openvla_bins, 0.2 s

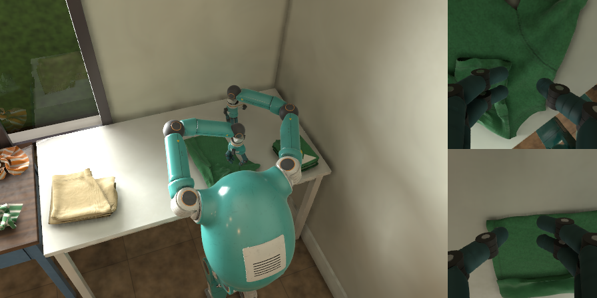R 35 -132 2093, -7 66 74, 39 70 -59, 30, tips 0 -24 145, 12 23 147, -12 23 147. L 64 64 1932, 0 64 77, 87 37 -31, 30, tips 0 24 145, 12 -23 147, -12 -23 147. Base. Camera 1608, 4 -65 -76

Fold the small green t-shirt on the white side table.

118 127 136 127 126 130 61 128 128 128 128 128 128 128 128 128 149 127 137 129 148 150 61 128 128 128 128 128 128 128 128 128 128 128 128
